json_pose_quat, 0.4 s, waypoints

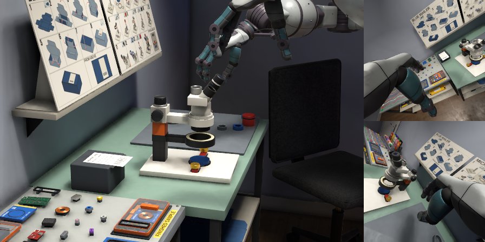R 742 -143 227, 27 10 -96, 75 60 27, 45, tips 22 26 153, 34 91 155, 9 90 154. L 566 444 427, 0 0 -100, -100 0 0, 119, tips 22 14 152, 30 -130 154, 6 -130 154. Base. Camera 436 1715 662, 21 -93 -30, -98 -22 1
{"right": {"position": [0.742, -0.143, 0.227], "rotation": [0.101, 0.434, 0.889, 0.104], "gripper": 0.045, "thumb": [0.022, 0.026, 0.153], "index": [0.034, 0.091, 0.155], "middle": [0.009, 0.090, 0.154]}, "left": {"position": [0.566, 0.444, 0.427], "rotation": [0.000, -0.707, 0.708, -0.002], "gripper": 0.119, "thumb": [0.022, 0.014, 0.152], "index": [0.030, -0.130, 0.154], "middle": [0.006, -0.130, 0.154]}, "base": [0.000, 0.000, 0.000]}

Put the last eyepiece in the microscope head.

{"right": {"position": [0.795, -0.274, 0.132], "rotation": [0.007, 0.295, 0.955, 0.011], "thumb": [0.022, 0.025, 0.153]}, "left": {"position": [0.567, 0.445, 0.426], "rotation": [0.000, -0.707, 0.708, -0.001]}}
